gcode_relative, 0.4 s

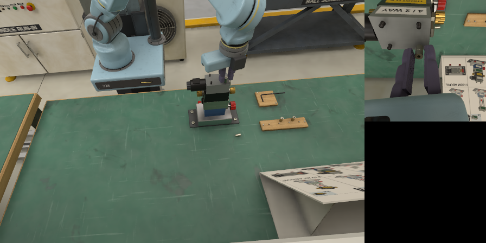R 438 423 219, 0 1 -100, -25 97 1, 15. Base. Camera 873 287 654, -56 -1 -83, 6 100 -5

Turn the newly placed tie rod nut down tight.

G91 G1 X-5.0 Y-4.1 Z0.8 A-0.1 B-0.3 C48.9 S15.2
